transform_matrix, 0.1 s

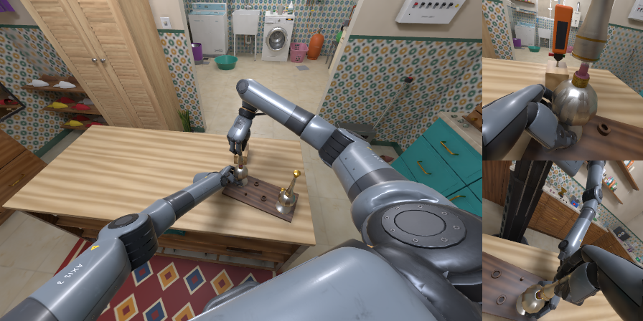R 577 -205 236, 0 0 -100, -53 85 0, 7, tips 17 35 123, 25 58 125, 6 58 125, -13 42 57. L 582 -199 27, -25 -64 -73, -95 29 7, 24, tips 21 -18 124, 26 -74 124, 6 -44 69, -13 -42 61. Base. Camera 118 -27 738, 61 -24 -75, -37 -93 0
right matrix: -0.849 -0.528 0.004 0.577 -0.528 0.849 0.005 -0.205 -0.006 0.002 -1.000 0.236; gripper: 0.007; thumb: 0.017 0.035 0.123; index: 0.025 0.058 0.125; middle: 0.006 0.058 0.125; ring: -0.013 0.042 0.057
left matrix: -0.168 -0.954 -0.250 0.582 -0.710 0.293 -0.640 -0.199 0.684 0.071 -0.726 0.027; gripper: 0.024; thumb: 0.021 -0.018 0.124; index: 0.026 -0.074 0.124; middle: 0.006 -0.044 0.069; ring: -0.013 -0.042 0.061
base: 0.000 0.000 0.000

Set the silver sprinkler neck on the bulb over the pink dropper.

right matrix: -0.850 -0.527 0.002 0.580 -0.527 0.850 0.005 -0.207 -0.004 0.004 -1.000 0.233; gripper: 0.000; thumb: 0.018 0.050 0.118; index: 0.024 0.051 0.122; middle: 0.006 0.049 0.121
left matrix: -0.161 -0.953 -0.255 0.580 -0.726 0.290 -0.624 -0.195 0.669 0.085 -0.738 0.014; gripper: 0.009; thumb: 0.018 -0.027 0.122; index: 0.026 -0.067 0.124
